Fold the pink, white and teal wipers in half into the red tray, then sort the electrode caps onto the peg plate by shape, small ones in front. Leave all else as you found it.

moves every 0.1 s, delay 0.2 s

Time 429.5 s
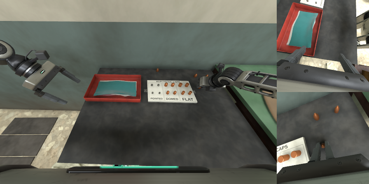C552 R600608352508586551599499485015e627533264 L430576314557582498495500400109e374524247 E500552

hold
R500496500
R500492500
R500485500
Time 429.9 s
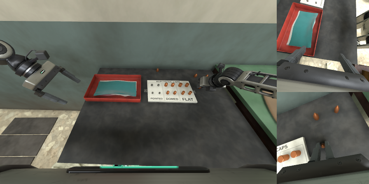C552 R601607352508586551599500485015e627533264 L430576314557582498495500400109e374524247 E500552

R500479500
R499476500
R497476500
R488480498500499500500
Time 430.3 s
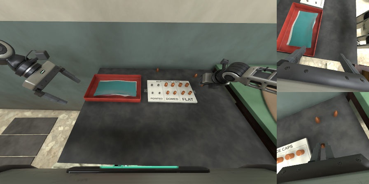C552 R600598352508586551599500485015e628531262 L430576314557582498495500400109e374524247 E500552

R478485496
R466492494500498500500
R458498492500497500500
R454501490500497500500e493501517
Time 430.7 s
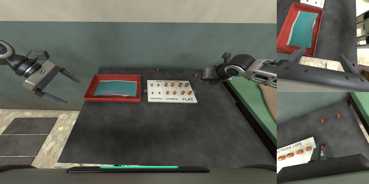C552 R592593350507586551599500487015e628530264 L430576314557582498495500400109e374524248 E500552

R453500491500497500500
R453499491500497500500
R453501491500497501500
R453501491500497501500
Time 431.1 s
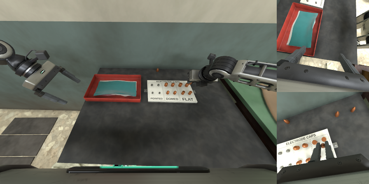C552 R572593346505586551600500491015e624531272 L430576314557582498495500400109e374524247 E500552

R454500491500497500500
R454500491500497500500
R454500490500497500500e475505529
R454501490500497500500
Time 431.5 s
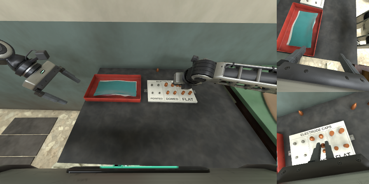C552 R553593341502586552600500495015e616535282 L430576314557582498495500400109e374524247 E500552

R457502492500497500500
R469506494
R484511497
R494514499
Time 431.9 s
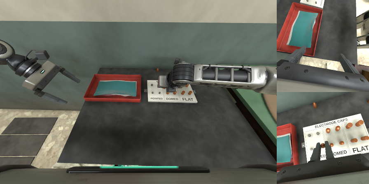C552 R535594337501586552600500499015e605538293 L430576314557582498495500400109e374524247 E500552

R498515500
R500512499
R500507500
R500503500
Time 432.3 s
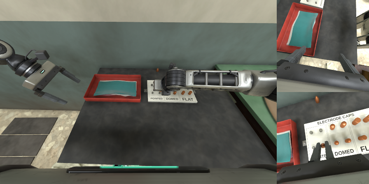C552 R534600337501586552600500499015e603542293 L430576314557582498495500400109e374524247 E500552

hold
hold
hold
R500502500
R500504500
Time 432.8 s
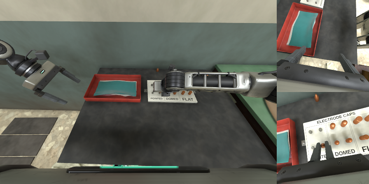C552 R534600337500586552600500499015e603542293 L430576314557582498495500400109e374524247 E500552

R500506500
R500506500
R500506500
R500506500
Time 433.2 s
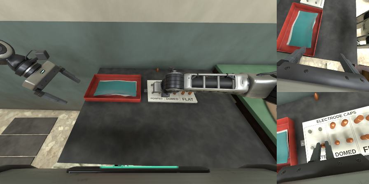C552 R534603337500586552600500499015e603543293 L430576314557582498495500400109e374524247 E500552

R500506500
R500505500
hold
R500502500
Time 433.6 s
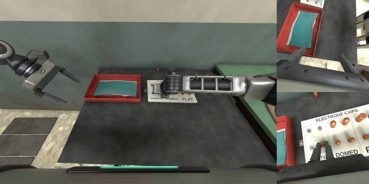C552 R534605337500585552600500499015e603544293 L430576314557582498495500400109e374524247 E500552

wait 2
R500501500499500500510
R500500500499500500509
R500497500500500500500
R500492500e501492502
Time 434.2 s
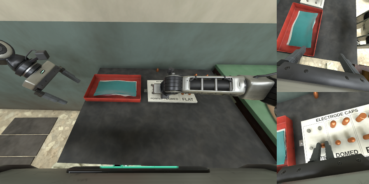C552 R534605337501586551600500499025e603544293 L430576314557582498495500400109e374524247 E500552

R500486500e502490502
R500481500
R501477500
R503475502
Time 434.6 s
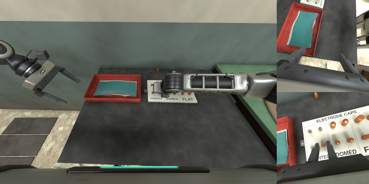C552 R534600337500586552600500499024e603541293 L430576314557582498495500400109e374524247 E500552

R515482509500501500500
R528491516500502500503
R537498521500503500500
R540500523500503500500e519491483
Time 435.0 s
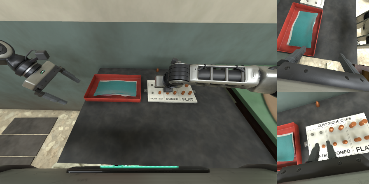C552 R538592340501586552600500498024e608537291 L430576314557582498495500400109e374524248 E500552

R540500523500503500500
R541500523500503500500
R541501523500503500500
R541501523500503500503
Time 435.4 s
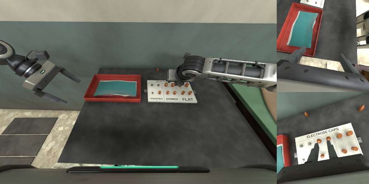C552 R555592350503586551600500494027e615534284 L430576314557582498495500400109e374524247 E500552

R540500523500503500500
R540500523500503500500
R541500523501503500500e504494496
R540501523501503500500e503495497
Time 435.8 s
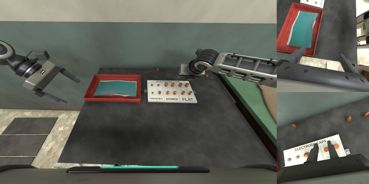C552 R572593360505586551599500489030e618533280 L430576314557582498495500400109e374524247 E500552

R540500523500503500500
R540500522500503500504
R540501522500503499500
R538503521
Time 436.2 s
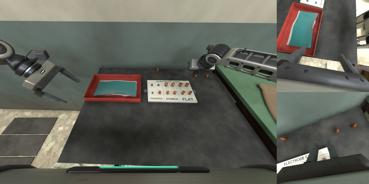C552 R591592371507586551599501485034e619532280 L430576314557582498495500400109e374524247 E500552

R528507516500502500500
R517513510
R507520504
R502523501
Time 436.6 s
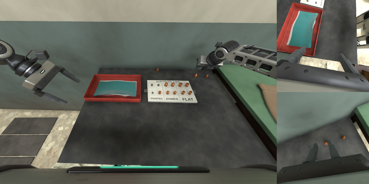C552 R603596378509586550598500482034e616534282 L430576314557582498495500400109e374524247 E500552

R501523500
R500521500
R499516500
R500509500
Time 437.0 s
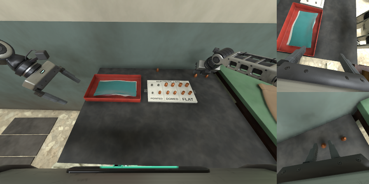C552 R604605378509586550598500482034e615538283 L430576314557582498495500400109e374524247 E500552

R500504500
hold
R500500500
hold
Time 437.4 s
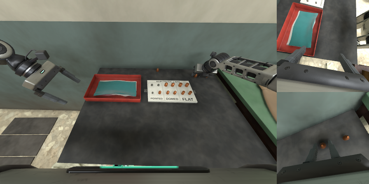C552 R604608379509586550598500482034e614539284 L430576314557582498495500400109e374524247 E500552

R501500500500500500466
hold
R500500500
hold
hold
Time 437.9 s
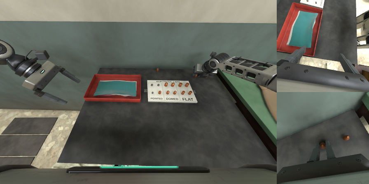C552 R604608378509586550598500482019e614539284 L430576314557582498495500400109e374524247 E500552

hold
R500496500
R500491500e502493499
R500483500e504490497
R500478500e505488496
R499475500
